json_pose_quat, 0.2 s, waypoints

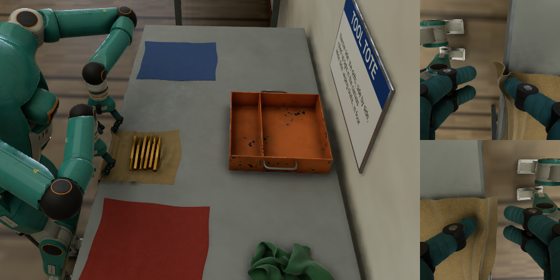R 310 -91 17, 0 0 -100, -100 0 0, 27, tips 0 -22 145, 12 22 146, -12 21 146. L 298 102 20, 0 -1 -100, 100 0 0, 28, tips 0 23 145, 12 -22 146, -12 -22 146. Base. Camera 700 -926 1022, -3 70 -71, 100 4 0
{"right": {"position": [0.310, -0.091, 0.017], "rotation": [0.000, 0.708, -0.706, 0.002], "gripper": 0.027, "thumb": [0.000, -0.022, 0.145], "index": [0.012, 0.022, 0.146], "middle": [-0.012, 0.021, 0.146]}, "left": {"position": [0.298, 0.102, 0.020], "rotation": [0.005, 0.709, 0.705, -0.003], "gripper": 0.028, "thumb": [0.000, 0.023, 0.145], "index": [0.012, -0.022, 0.146], "middle": [-0.012, -0.022, 0.146]}, "base": [0.000, 0.000, 0.000]}

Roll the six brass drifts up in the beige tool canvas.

{"right": {"position": [0.309, -0.091, 0.015], "rotation": [0.003, 0.708, -0.706, 0.001], "thumb": [0.000, -0.021, 0.145], "index": [0.012, 0.022, 0.147], "middle": [-0.012, 0.022, 0.147]}, "left": {"position": [0.295, 0.102, 0.020], "thumb": [0.000, 0.024, 0.145]}}
